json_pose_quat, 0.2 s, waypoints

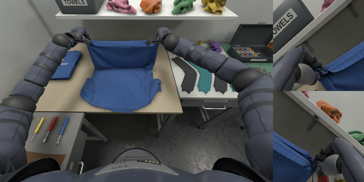R 765 -137 239, 57 2 -82, 82 3 57, 0, tips 15 40 124, 21 50 126, 3 45 125, -13 47 121, -28 49 110. L 773 307 238, 57 -3 -82, -82 5 -57, 0, tips 15 -41 124, 21 -51 126, 2 -48 126, -12 -47 122, -28 -88 109. Base. Head 0 54. Camera 123 0 597, 58 0 -81, 0 -100 0
{"right": {"position": [0.765, -0.137, 0.239], "rotation": [0.207, 0.663, 0.686, 0.216], "gripper": 0.000, "thumb": [0.015, 0.040, 0.124], "index": [0.021, 0.050, 0.126], "middle": [0.003, 0.045, 0.125], "ring": [-0.013, 0.047, 0.121], "little": [-0.028, 0.049, 0.110]}, "left": {"position": [0.773, 0.307, 0.238], "rotation": [0.206, -0.653, 0.696, -0.216], "gripper": 0.000, "thumb": [0.015, -0.041, 0.124], "index": [0.021, -0.051, 0.126], "middle": [0.002, -0.048, 0.126], "ring": [-0.012, -0.047, 0.122], "little": [-0.028, -0.088, 0.109]}, "base": [0.000, 0.000, 0.000], "head": [-0.001, 0.950]}

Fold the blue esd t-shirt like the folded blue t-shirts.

{"right": {"position": [0.754, -0.136, 0.239], "rotation": [0.207, 0.663, 0.686, 0.215], "thumb": [0.020, 0.075, 0.106], "index": [0.019, 0.030, 0.116], "middle": [0.006, 0.036, 0.120], "little": [-0.027, 0.049, 0.110]}, "left": {"position": [0.761, 0.308, 0.238], "rotation": [0.206, -0.652, 0.697, -0.216], "thumb": [0.019, -0.074, 0.106], "index": [0.019, -0.031, 0.116], "middle": [0.005, -0.037, 0.120], "ring": [-0.012, -0.048, 0.122], "little": [-0.027, -0.089, 0.109]}, "base": [0.010, 0.000, 0.000]}
